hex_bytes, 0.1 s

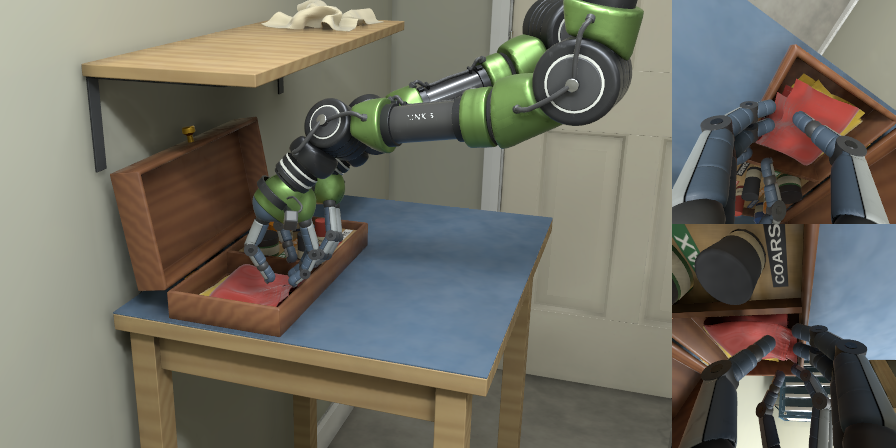R -54 492 1252, -20 92 -34, 93 7 -35, 18, tips 0 -18 146, 12 17 147, -12 17 147. L -82 488 1170, -6 100 4, -100 -6 -8, 18, tips 0 18 146, 12 -17 146, -12 -17 146. Base. Camera 559, 0 33 94, 100 0 0

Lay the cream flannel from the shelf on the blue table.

800800800800800800DB7800800800800800800800800800800800800800800800DB0800800800800800800800800800800800800
